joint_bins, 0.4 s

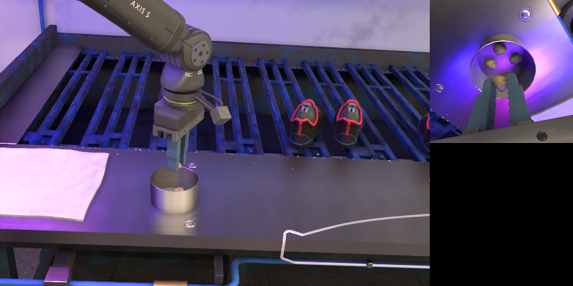R joints 45 38 89 3 55 -111, 405 -370 88, 2 4 -100, -90 43 0, 17. Camera -417 -396 567, 88 -5 -47, -2 -100 6

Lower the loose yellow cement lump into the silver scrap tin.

126 127 130 129 127 128 0
